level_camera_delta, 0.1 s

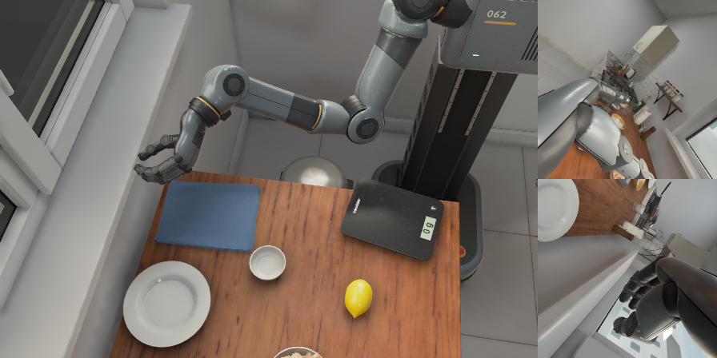R -283 841 552, -96 25 -16, 19 12 -97, 22, tips 17 28 124, 25 66 124, 6 66 125, -14 66 121. L 398 729 362, -99 13 -11, -11 2 99, 96, tips 17 13 122, 29 -106 124, 6 -107 125, -18 -107 121. Camera 1167, -5 85 52, 100 6 0

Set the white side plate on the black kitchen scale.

R503544488479509474499t500500500i500500500m500500499r500500500 L500500501
